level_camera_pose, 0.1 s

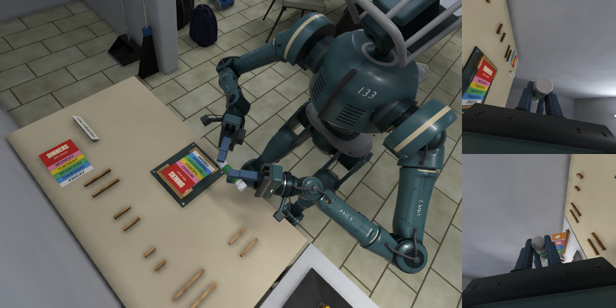R 52 594 358, -24 2 -97, 0 100 2, 23. L 82 594 313, -100 -1 10, 0 -100 -1, 22. Base. Camera 797, 11 84 54, 99 -13 0
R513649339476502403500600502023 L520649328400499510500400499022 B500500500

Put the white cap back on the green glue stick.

R514648339477502403500600502001 L520648329401499511500400499000
